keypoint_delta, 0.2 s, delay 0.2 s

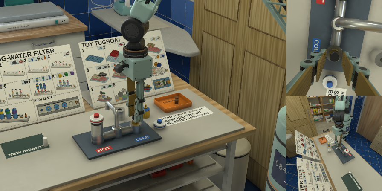R -24 779 1422, 0 100 0, -48 0 88, 40. Camera 886, 0 44 90, 100 -1 0

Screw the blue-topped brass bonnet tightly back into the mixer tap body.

R502482506504500492494500510
